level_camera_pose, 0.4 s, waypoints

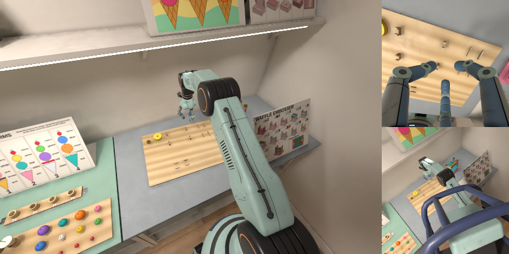R -18 608 668, 1 100 0, 99 -1 11, 37, tips 0 -26 147, 23 13 147, -23 13 147. Base. Camera 754, 0 72 69, 100 0 0
R495652417501600500599499511037t500500500i500500500m500500500 B500500500

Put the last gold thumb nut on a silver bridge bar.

R477656409500600500574500568038
